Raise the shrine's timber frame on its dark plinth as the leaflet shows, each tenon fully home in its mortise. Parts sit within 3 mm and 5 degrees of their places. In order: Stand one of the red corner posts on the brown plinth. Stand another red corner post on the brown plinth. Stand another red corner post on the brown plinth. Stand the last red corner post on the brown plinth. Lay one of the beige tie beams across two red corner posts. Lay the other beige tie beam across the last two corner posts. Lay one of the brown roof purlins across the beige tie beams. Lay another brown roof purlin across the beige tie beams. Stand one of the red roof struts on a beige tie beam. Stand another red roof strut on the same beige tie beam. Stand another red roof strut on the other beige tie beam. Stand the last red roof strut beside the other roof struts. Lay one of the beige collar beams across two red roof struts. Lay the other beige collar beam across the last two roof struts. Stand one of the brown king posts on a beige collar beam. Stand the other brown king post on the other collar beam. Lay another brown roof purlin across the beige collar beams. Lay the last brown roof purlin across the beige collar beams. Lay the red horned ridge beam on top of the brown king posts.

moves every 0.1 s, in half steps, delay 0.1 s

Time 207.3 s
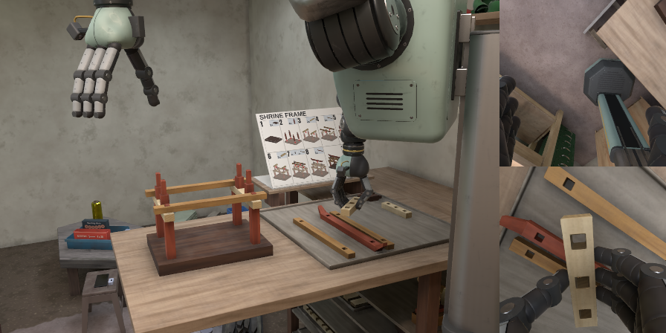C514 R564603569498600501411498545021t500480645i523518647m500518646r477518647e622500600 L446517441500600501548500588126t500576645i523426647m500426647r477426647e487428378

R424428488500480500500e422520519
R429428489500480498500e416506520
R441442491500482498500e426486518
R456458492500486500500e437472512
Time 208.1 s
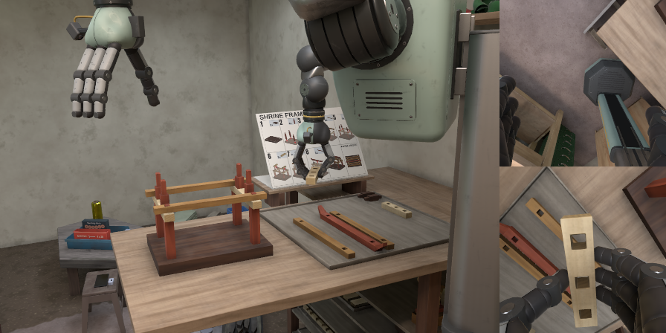C514 R539580566498600501403498524021t500480645i523518647m500518646r477518647e597495605 L446517441500600501548500588126t500576645i523426647m500426647r477426647e487428378

R408452487500480500500e401442493
R404458486500480500500e401432484
R402464486500480502500e404428476
R402472486500480502500e406428467
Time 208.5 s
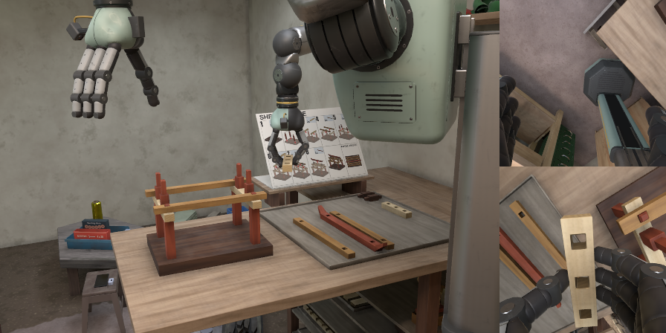C514 R517569563498600501400498507021t500480645i523518647m500518646r477518647e572478603 L446517441500600501548500588126t500576645i523426647m500426647r477426647e487428378

R402478486500480502500e409434459
R400480487500480502500e412456456
R400486487500482502500e416482457
R400490487500482502500e418494455
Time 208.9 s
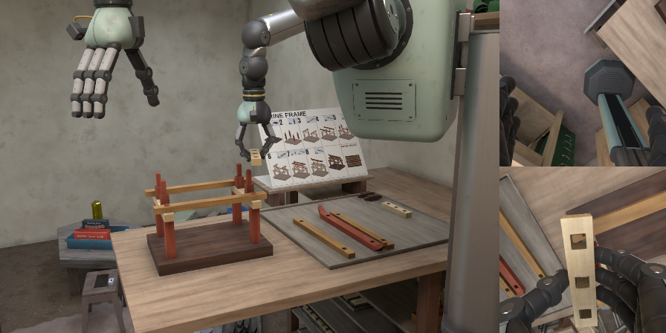C514 R495565560498600501400498492021t500480645i523518647m500518646r477518647e553468593 L446517441500600501548500588126t500576645i523426647m500426647r477426647e487428377

R398492487500482502500e419498450
R398494487500484500500e420504446
R400496487500486500500e421504438
R400496487500486502500e422508432
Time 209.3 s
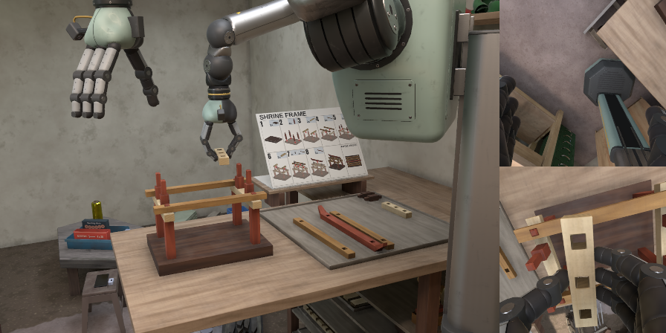C514 R472564557498600500402499479021t500480645i523518647m500518646r477518647e535468581 L446517441500600501548500588126t500576645i523426647m500426647r477426647e487428377

R402498486500486502500e424510425
R404500488500488502500
R413500490501490504500
R425504492500492502500
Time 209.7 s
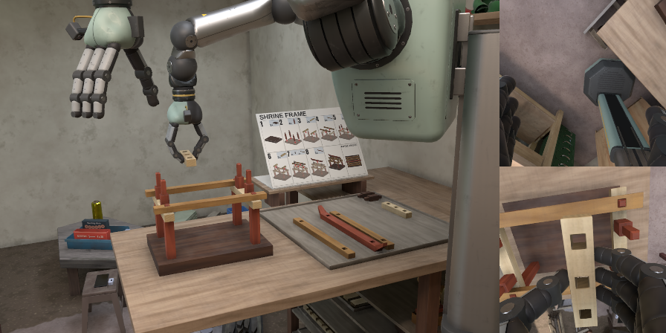C514 R449563555498600500405498470021t500480645i523518647m500518646r477518647e519471564 L446517441500600501548499588126t500576645i523426647m500426647r477426647e487428377

R442510495
R458514494500498502500
R475518499
R492518500
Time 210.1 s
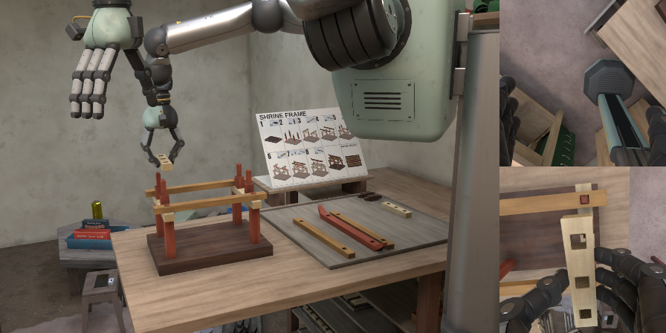C514 R436566553498600500406498466021t500480645i523518647m500518646r477518647e511477551 L446517441500600501548499588126t500576645i523426647m500426647r477426647e487428377

R502510502
R505502503502500502500
R506498501
hold
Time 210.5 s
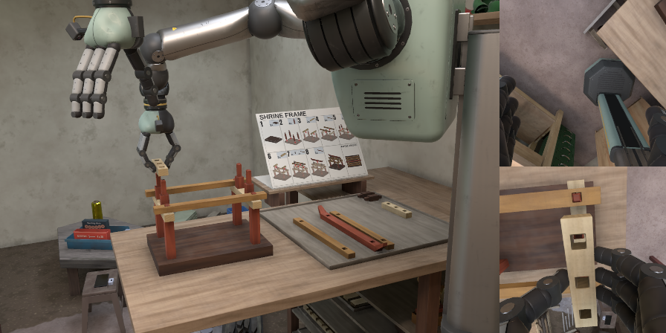C514 R436569553498600501406498466021t500480645i523518647m500518646r477518647e511478550 L446517441500600501548499588126t500576645i523426647m500426647r477426647e487428377

hold
hold
hold
R507498503
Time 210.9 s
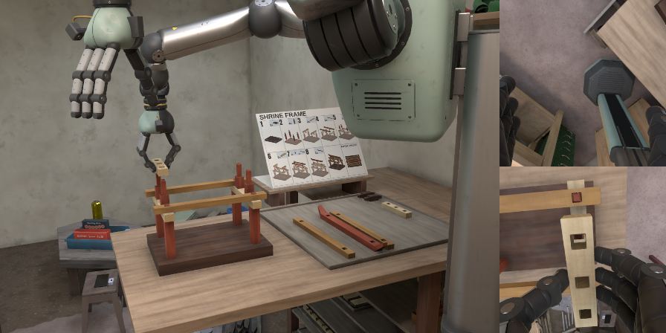C514 R436568553498600501406498466021t500480645i523518647m500518646r477518647e511478550 L446517441500600501548499588126t500576645i523426647m500426647r477426647e487428377

R509500504
hold
hold
hold
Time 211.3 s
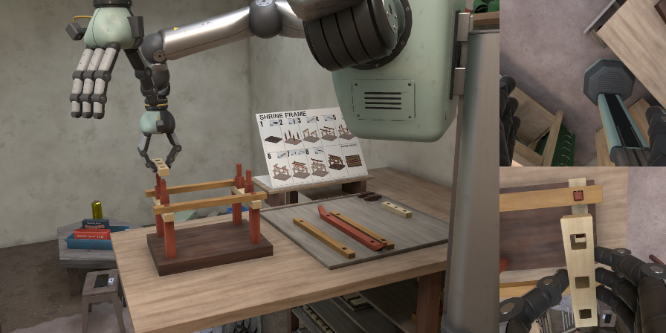C514 R436569553498600501406498466021t500480645i523518647m500518646r477518647e511478551 L446517441500600501548499588126t500576645i523426647m500426647r477426647e487428377

hold
R504502501
R504504501498500500500
R504506499
R502506502
R502506502500498500500
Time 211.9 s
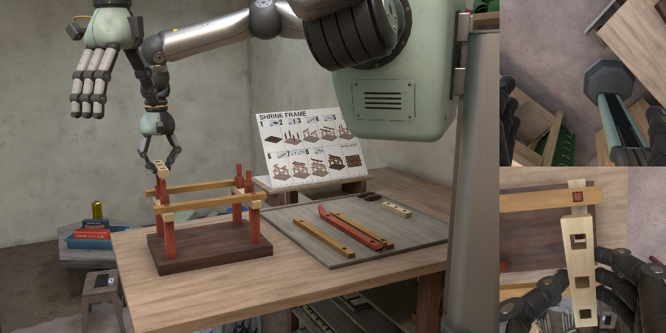C514 R436570553498600500406498466021t500480645i523518647m500518646r477518647e511480550 L446517441500600501548499588126t500576645i523426647m500426647r477426647e487428377

R504506499
R504508499
R506508501
R506510501
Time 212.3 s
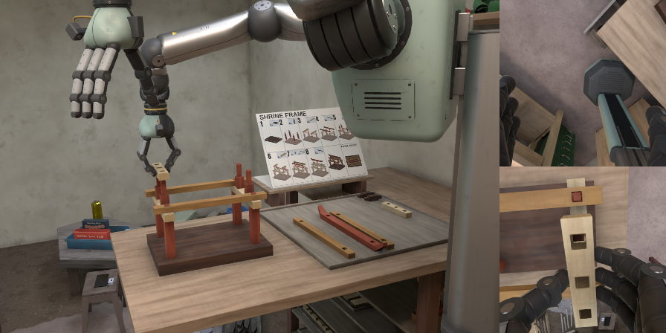C514 R435572553498600500406498465021t500480645i523518647m500518646r477518647e510481550 L446517441500600501548499588126t500576645i523426647m500426647r477426647e487428377

R506510501t500516494m500493498
R506508501
R504506501
R504508501
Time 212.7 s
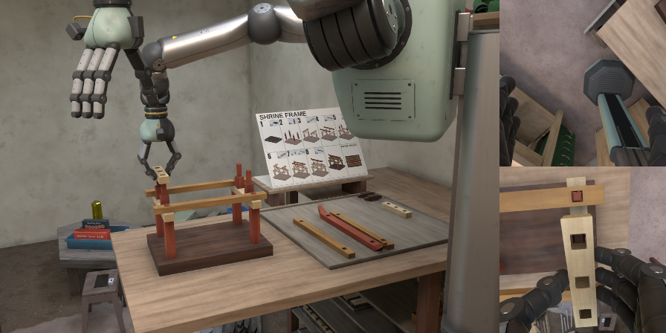C514 R435574553498600500406498466021t500480645i523518647m500518646r477518647e510483550 L446517441500600501548499588126t500576645i523426647m500426647r477426647e487428377

R506508499
R506508499
R506510501
R506510501
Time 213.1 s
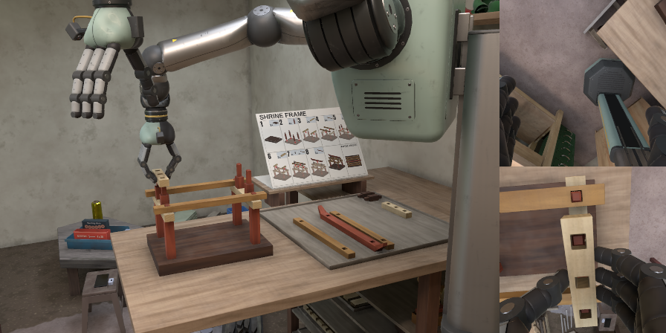C514 R435577553498600500406498466021t500480645i523518647m500518646r477518647e510484549 L446517441500600501548499588126t500576645i523426647m500426647r477426647e487428377

R506508499
R504508499
R504508501
R506508501
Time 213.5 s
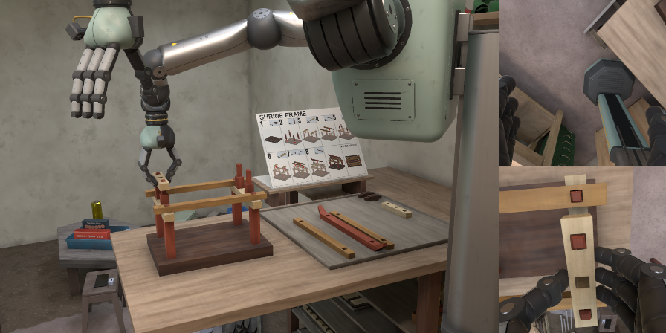C514 R435579553498600500406498466021t500480645i523518647m500518646r477518647e510486549 L446517441500600501548499588126t500576645i523426647m500426647r477426647e487428377

R506508501
R506508501
R506508501
R506508499
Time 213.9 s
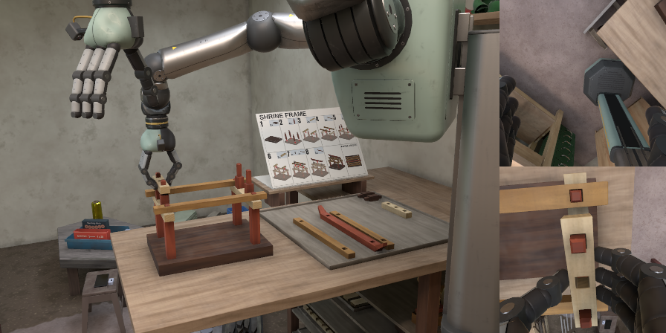C514 R435581554498600500406498466021t500480645i523518647m500518646r477518647e510487549 L446517441500600501548499588126t500576645i523426647m500426647r477426647e487428377

R504508499
hold
hold
Rt500515494
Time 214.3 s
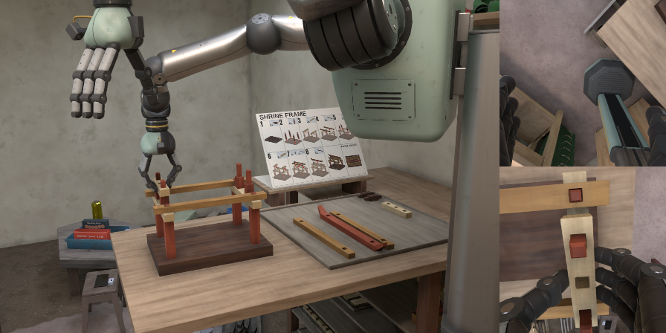C514 R435583554498600500406498466021t500479645i523518647m500518646r477518647e509488548 L446517441500600501548499588126t500576645i523426647m500426647r477426647e487428377

R506500501t500507498i500496499m500497499r500496499
Rt500499500i500500501m500500501r500500501
Ri500501500m500501500r500501500
hold
Rt500500499i500501499m500501499r500501499
Rt500499500i500502500m500502500r500502500
Rt500497500i500503500m500503500r500503500
Rt500497500
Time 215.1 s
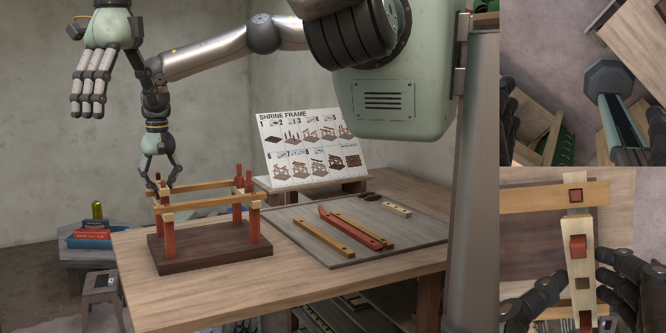C514 R435583553498600500406498466027t500476645i523522647m500522647r477522647e509488549 L446517441500600501548499588126t500576645i523426647m500426647r477426647e487428377

Rt500498500i500502500r500502500
Rt500500501
R506490501t500497500i500503500m500503500r500504500
R509476502i500503500r500503500
R512462510m500503500
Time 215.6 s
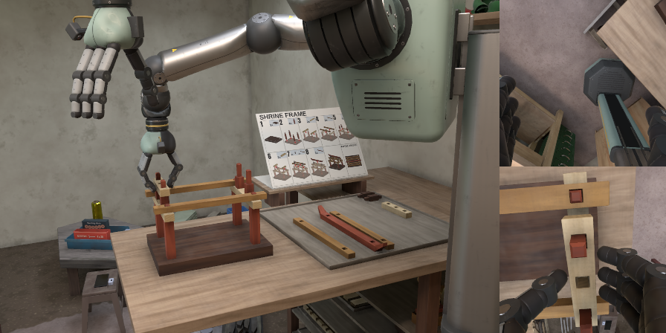C514 R436581554498600500406498465033t500474645i523525647m500525647r477525647e510486550 L446517441500600501548499588126t500576645i523426647m500426647r477426647e487428377

R519452517
R530444527
R542438537i500499500m500499500r500499500
R552440547t500501500
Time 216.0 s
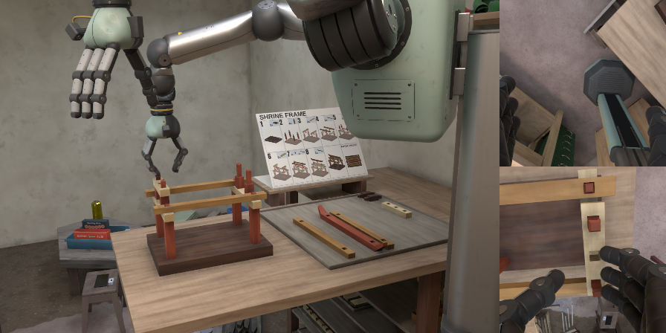C514 R441569559497600500406498465036t500472645i523526647m500526647r477526647e515477559 L446517441500600501548499588126t500576645i523426647m500426647r477426647e487428377

R564444557
R573452563e558458566
R578458565500498498500e563464563
R581468564e564472559
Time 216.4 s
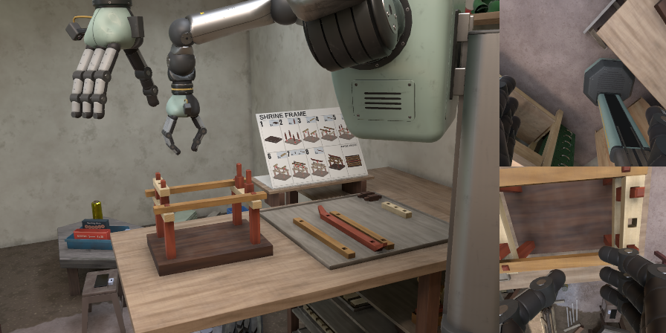C514 R455558572497600500406498465034t500473645i523525647m500525647r477525647e529468575 L446517441500600501548499588126t500576645i523426647m500426647r477426647e487428377

R583474563e570478558
R583482563e569486552
R585488563e572488547
R587492563
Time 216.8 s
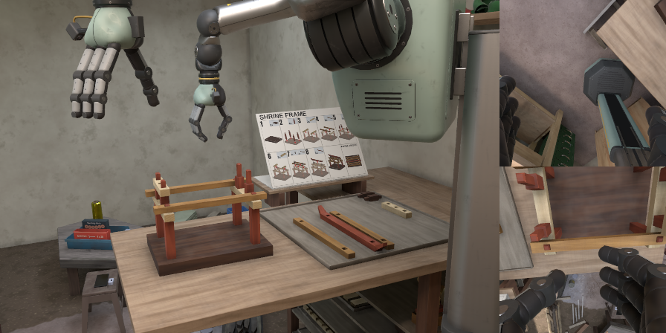C514 R474555586498600500407498465034t500473645i523525647m500525647r477525647e547463588 L446517441500600501548499588126t500576645i523426647m500426647r477426647e487428377

R587496563
R589502562
R589506558500498498500
R589508558
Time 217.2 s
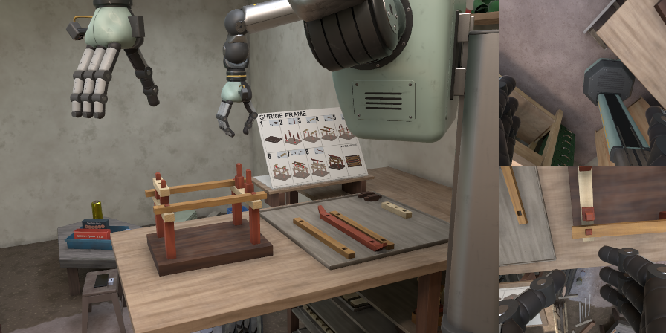C514 R493555600498600500407498464034t500473645i523525647m500525647r477525647e565464598 L446517441500600501548499588126t500576645i523426647m500426647r477426647e487428377

R588514556e569510521
R588522554502500498500
R587528552
R585534549
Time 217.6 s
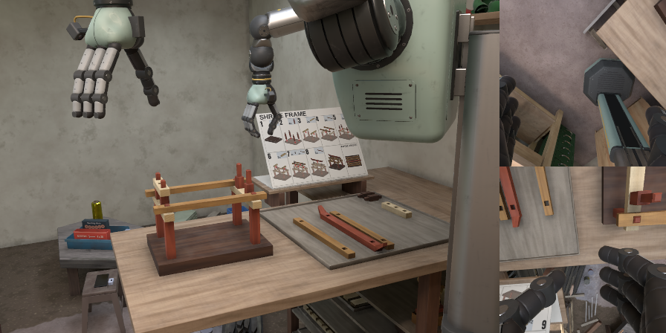C514 R511560612498600500407498463034t500473645i523525647m500525647r477525647e582468602 L446517441500600501548499588126t500576645i523426647m500426647r477426647e487428377

R584542545
R581550539502498500500
R580558536
R581560529
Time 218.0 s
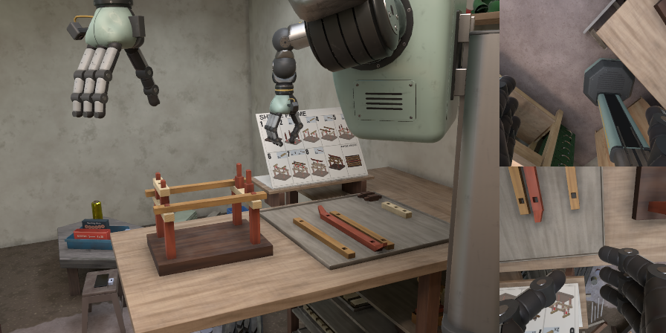C514 R529571622498600501407499463034t500473645i523525647m500525647r477525647e597476604 L446517441500600501548499588126t500576645i523426647m500426647r477426647e487428377

R580560525e555548500
R583558521500498498500e560548497
R589556518e564546492
R590548513e564538486
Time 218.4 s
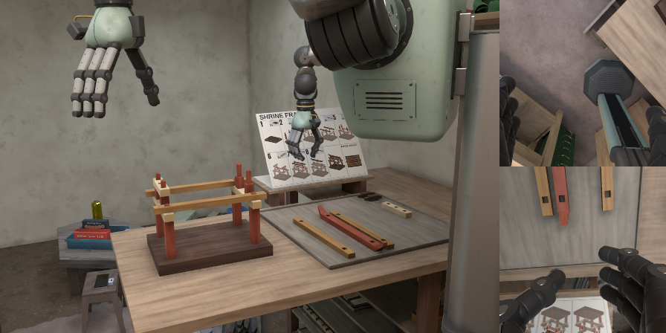C514 R547585627499600500408499462034t500473645i523525647m500525647r477525647e612487603 L446517441500600501548499588126t500576645i523426647m500426647r477426647e487428377

R594540512e570534481
R598532510e572530474
R601528505e574526470
R602526503502498500500e571518468
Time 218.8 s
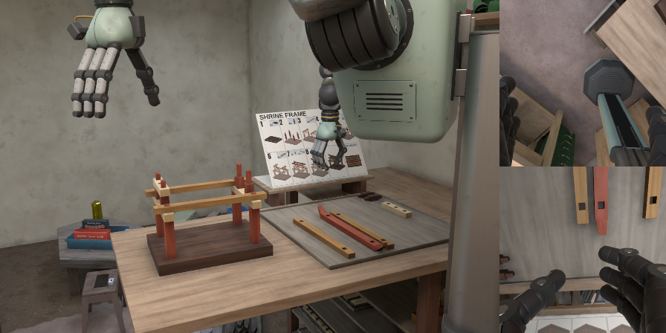C514 R569593630499600500408499462034t500473645i523525647m500525647r477525647e629494597 L446517442500600501548500588126t500576645i523426647m500426647r477426647e487428378

R602522503e565508467
R602520499e562508462
R601520495e561512458
R600524493e557510456
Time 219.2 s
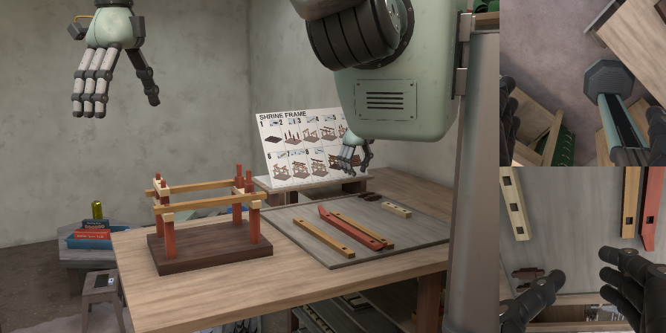C514 R591599631499600501408499461034t500473645i523525647m500525647r477525647e643496588 L446517441500600501548499588126t500576645i523426647m500426647r477426647e487428378

R604528488e551506458
R593532486e543504461
R584536484e534504467
R568540485500498498500e520508478
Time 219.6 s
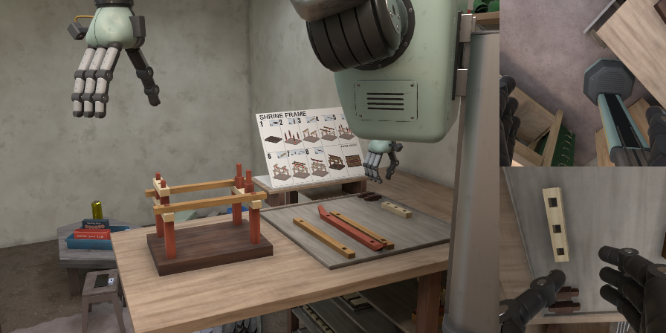C514 R611606628499600501408499461034t500473645i523525647m500525647r477525647e653497579 L447517441500600501548500588126t500576645i523426647m500426647r477426647e487428378

R550542486e510506488
R531540490
R519536494
R507522497
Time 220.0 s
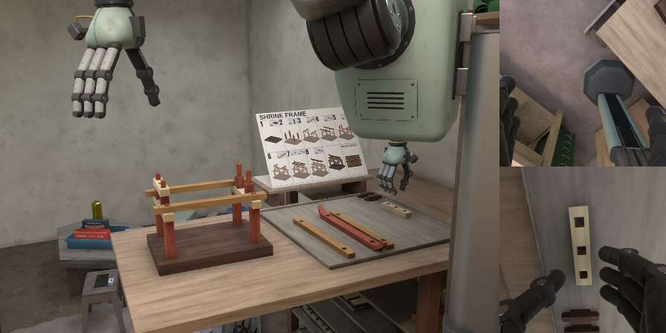C514 R619616627500600501408500460034t500473645i523525647m500525647r477525647e654498579 L446517441500600501548500588126t500576645i523426647m500426647r477426647e487428378

hold
hold
R501498496
hold
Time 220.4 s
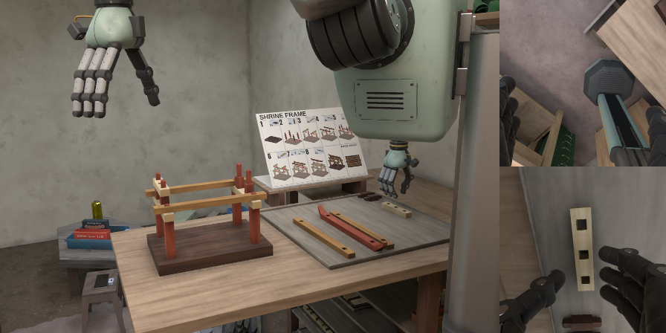C514 R619617626500600501408500460034t500473645i523525647m500525647r477525647e654498579 L446517441500600501548500588126t500576645i523426647m500426647r477426647e487428378

R499508496
R499524496500500502500
R499536496
R501540496500502502500
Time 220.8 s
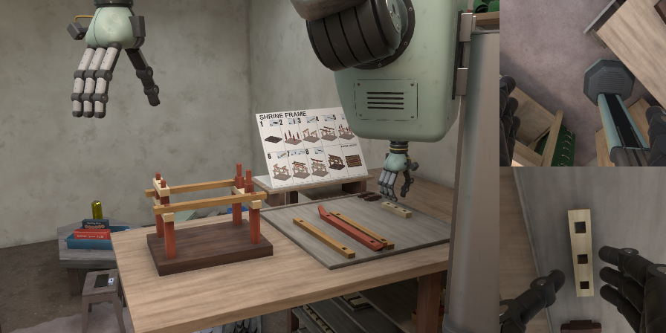C514 R619622626499600501408499460034t500473645i523525647m500525647r477525647e651499581 L446517441500600501548500588126t500576645i523426647m500426647r477426647e487428378

R501538496
R502532498
R502524500e474494521
R502516498e467478529
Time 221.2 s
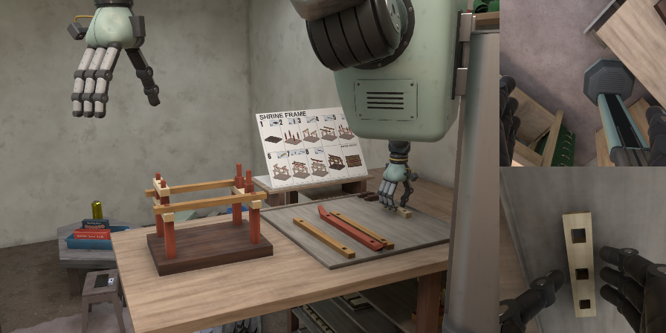C514 R619630626498600500408498461034t500473645i523525647m500525647r477525647e646499586 L446517442500600501548500588126t500576645i523426647m500426647r477426647e487428378

R501510496e472480524
R499504494
hold
Ri500499500r500499500
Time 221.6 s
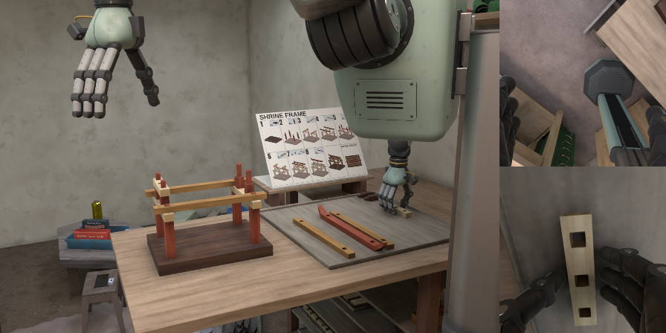C514 R619632626498600500408499461034t500473645i523525647m500525647r477525647e643497589 L446517442500600501548500588126t500576645i523426647m500426647r477426647e487428378

Rt500503500i500496500m500496500r500496500
Rt500507500i500494500m500495500r500494500
Rt500504500m500495500r500494500
Rt500504500i500494500m500495500r500494500
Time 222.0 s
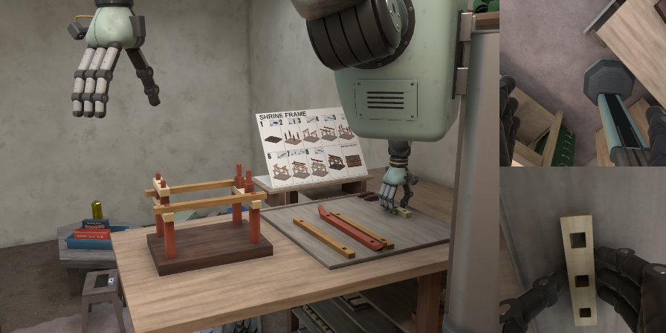C514 R619631626498600501408499461025t500477645i523520647m500521647r477520647e643497589 L447517441500600501548500588126t500576645i523426647m500426647r477426647e487428378

Rt500499500m500495500
Rt500505499i500497499m500498499r500497499
Rt500514495i500494497m500495498r500494497
Rt500522491i500491496m500492497r500491496
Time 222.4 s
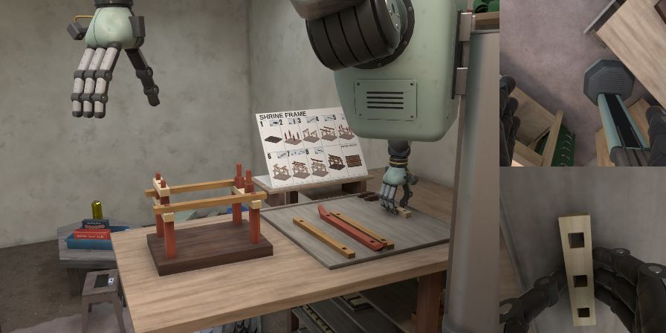C514 R619631626498600501408499461022t500478645i523518647m500518646r477518647e643497588 L446517441500600501548500588126t500576645i523426647m500426647r477426647e487428378

Rt500520492
Ri500490497m500491497r500490497
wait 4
R499498496
R497496494
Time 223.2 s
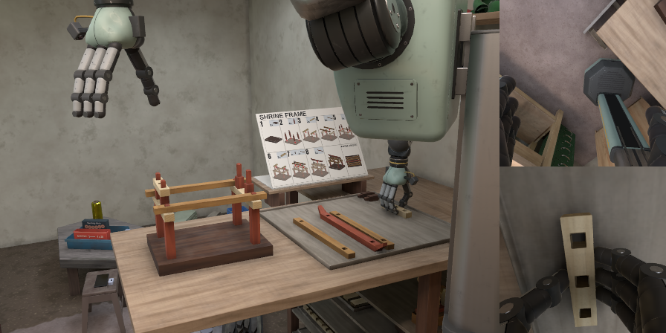C514 R619632626498600501408499461020t500479644i523518647m500518646r477518647e643497589 L446517441500600501548500588126t500576645i523426647m500426647r477426647e487428378

hold
hold
R502496498
R497484496
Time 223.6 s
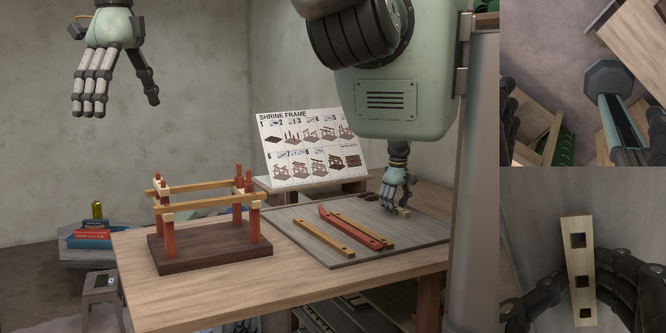C514 R619631625498600501408499461020t500479644i523518647m500518646r477518647e643497588 L446517441500600501548500588126t500576645i523426647m500426647r477426647e487428378

R493468497e515488491
R479456498e511480494
R459454498e498476502
R434462494e484482513
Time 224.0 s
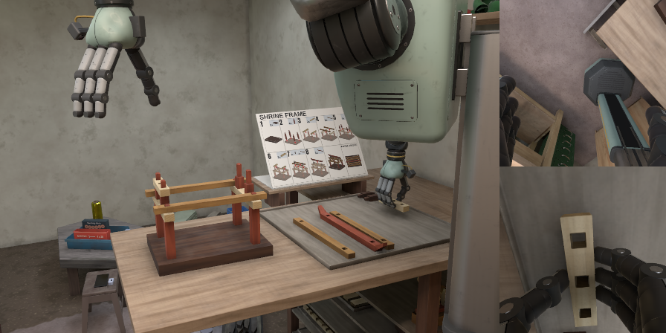C514 R615624625498600501408499461020t500479644i523518647m500518646r477518647e646495587 L447517441500600501548500588126t500576645i523426647m500426647r477426647e487428378

R415472492
R402480488
R395482484
R396484477t500517493
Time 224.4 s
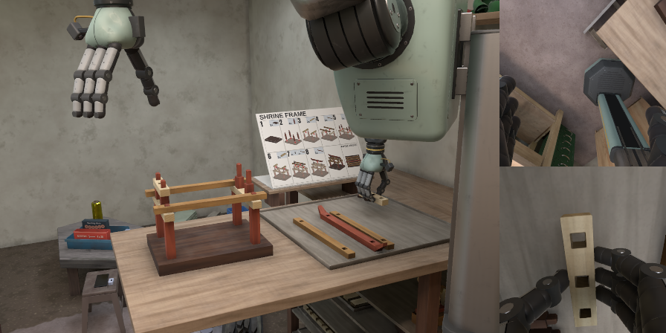C514 R593618623498600501408499461020t500480644i523518647m500518646r477518647e638493592 L446517442500600501548500588126t500576645i523426647m500426647r477426647e487428378

R397484475500502502500
R397482475
R399480473
R399474473
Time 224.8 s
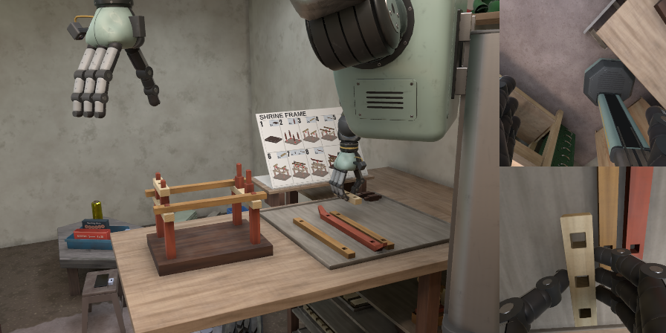C514 R571614618498600501408498462020t500479644i523518647m500518646r477518647e626495598 L446517441500600501548500588126t500576645i523426647m500426647r477426647e487428378

R399468471498502500500
R403458472
R409450473
R419438471
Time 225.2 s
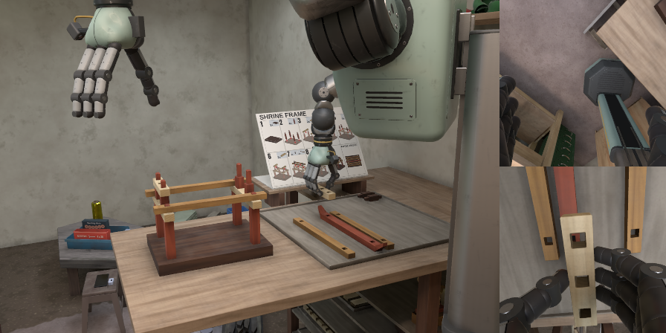C514 R549606613498600500407498463020t500479644i523518647m500518646r477518647e613495603 L446517442500600501548500588126t500576645i523426647m500426647r477426647e487428378

R425428472500502500500e448480514
R432420474e451472509
R436414476e453472509
R442412472e459472508
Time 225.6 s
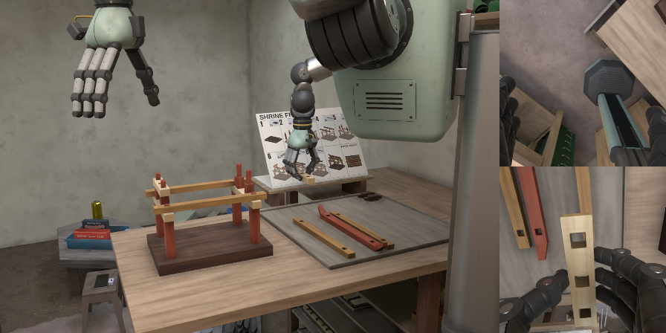C514 R535591608497600500407498464020t500479644i523518647m500518646r477518647e605492605 L446517441500600501548500588126t500576645i523426647m500426647r477426647e487428377

R443412470500502500500e454470505
R440416465e445454502
R436426455e433442499
R431442448e421444493
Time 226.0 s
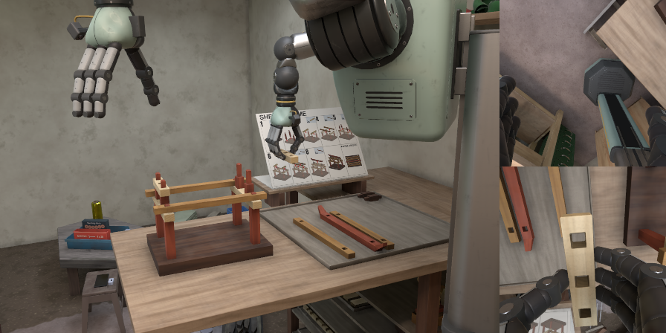C514 R521571599497600500407498464020t500479644i523518647m500518646r477518647e592481605 L446517441500600501548500588126t500576645i523426647m500426647r477426647e487428377

R425458439498502500500e412446486
R422476434e407456481
R424488431e404472478
R432496434e414488478
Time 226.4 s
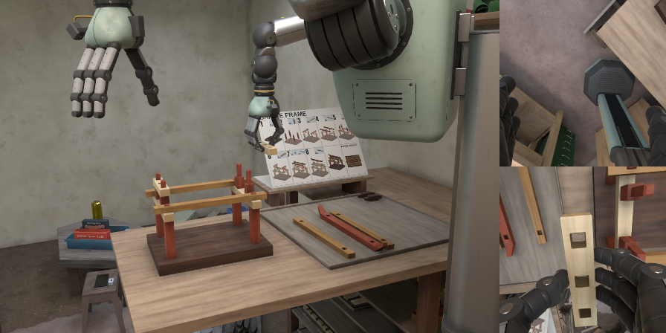C514 R503565585498600500406498465020t500479644i523518647m500518646r477518647e573471602 L446517441500600501548500588126t500576645i523426647m500426647r477426647e487428377

R442502442e426494477
R454512454e439502481
R467518466
R482520479
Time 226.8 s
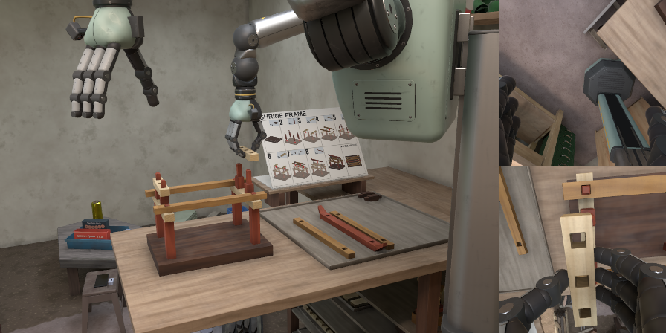C514 R492567575498600500406498465020t500479644i523518647m500518646r477518647e559471597 L446517441500600501548499588126t500576645i523426647m500426647r477426647e487428377

R494520491
R502512498
hold
hold
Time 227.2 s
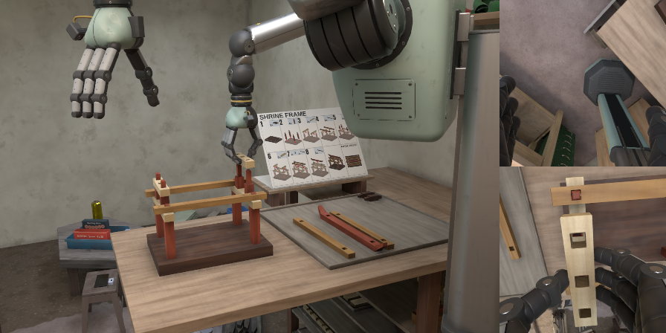C514 R491570574498600499406498465020t500479644i523518647m500518646r477518647e558473597 L446517441500600501548499588126t500576645i523426647m500426647r477426647e487428377

hold
hold
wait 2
R504500501
hold
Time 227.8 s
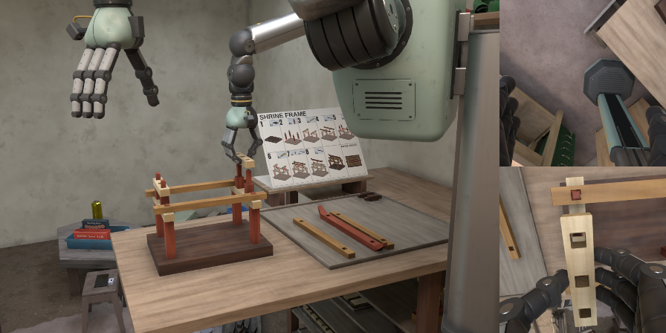C514 R491570574497600499406497465020t500479644i523518647m500518646r477518647e558473597 L446517441500600501548499588126t500576645i523426647m500426647r477426647e487428377

hold
hold
hold
R504502497500502502500
R504506497
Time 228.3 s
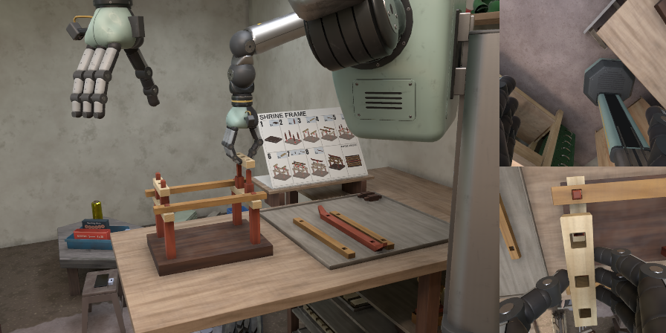C514 R492571574497600500406497466020t500479644i523518647m500518646r477518647e558473597 L446517441500600501548499588126t500576645i523426647m500426647r477426647e487428377

R504508497
R502510498
R502510500
R502508500
